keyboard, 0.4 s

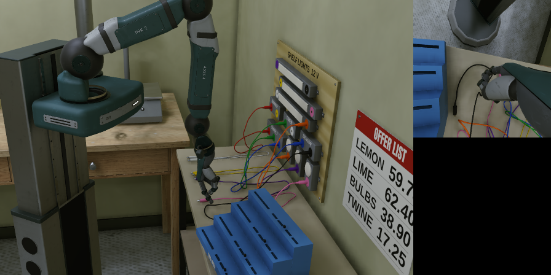R 71 760 1299, 75 63 -21, -54 76 37, 0, tips 33 78 94, 28 111 121, 5 41 64. Base. Camera 854, 1 41 91, 100 -2 0

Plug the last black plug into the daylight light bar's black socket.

> d49 r2 s15 k3 q7
